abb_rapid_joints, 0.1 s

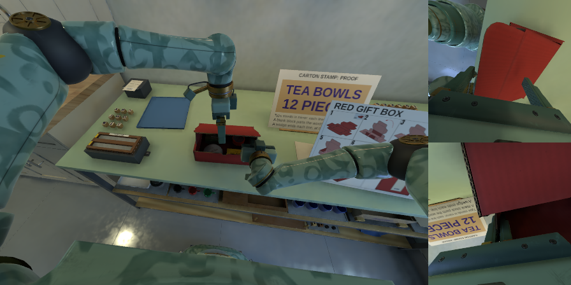R joints 82 29 -118 116 22 -107 149, 531 -114 100, 95 1 -31, -1 100 0, 5. L joints 111 13 -106 83 140 -93 8, 485 16 197, -12 -8 -99, 99 7 -13, 104. Torso joints 311. Base. Head 6 52. Camera 152 8 540, 62 6 -78, 10 -100 0
T_ROB_R: MoveAbsJ [81.9,29.5,-118.1,116.1,22.5,-107.3,149.0], vmax, fine, tool0;
T_ROB_R: g_MoveTo 4.6;
T_ROB_L: MoveAbsJ [111.0,12.8,-105.8,83.5,140.2,-92.6,8.0], vmax, fine, tool0;
T_ROB_L: g_MoveTo 103.8;
Set_torso [311.2];
Set_base [0.0,0.0,0.0];
Set_head [5.7,51.6];

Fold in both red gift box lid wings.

T_ROB_R: MoveAbsJ [81.5,30.1,-117.2,116.4,22.2,-106.6,146.5], vmax, fine, tool0;
T_ROB_R: g_MoveTo 14.2;
T_ROB_L: MoveAbsJ [109.1,9.4,-105.6,80.6,140.8,-94.1,5.4], vmax, fine, tool0;
Set_torso [309.9];
Set_base [-0.1,0.0,0.0];
Set_head [5.6,51.6];
